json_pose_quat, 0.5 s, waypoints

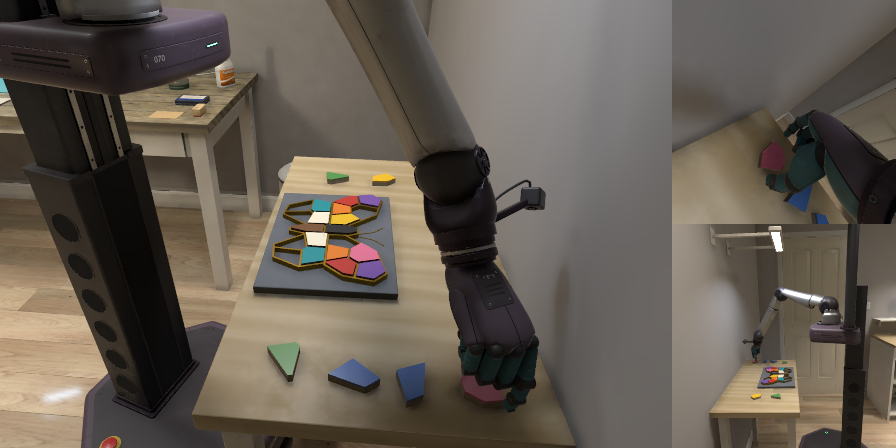R 661 -147 38, 0 0 -100, 67 -74 0, 44, tips 15 6 125, 14 87 126, 7 43 74, -10 40 66, -22 39 59. Base. Camera 614 -515 444, -31 78 -54, 93 38 2
{"arm": {"position": [0.661, -0.147, 0.038], "rotation": [0.000, 0.933, 0.359, 0.000], "gripper": 0.044, "thumb": [0.015, 0.006, 0.125], "index": [0.014, 0.087, 0.126], "middle": [0.007, 0.043, 0.074], "ring": [-0.010, 0.040, 0.066], "little": [-0.022, 0.039, 0.059]}, "base": [0.000, 0.000, 0.000]}

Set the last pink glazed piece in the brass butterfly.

{"arm": {"position": [0.661, -0.146, 0.022], "rotation": [0.000, 0.934, 0.358, -0.001], "gripper": 0.039, "thumb": [0.015, 0.010, 0.125], "index": [0.015, 0.083, 0.126], "little": [-0.021, 0.039, 0.059]}}
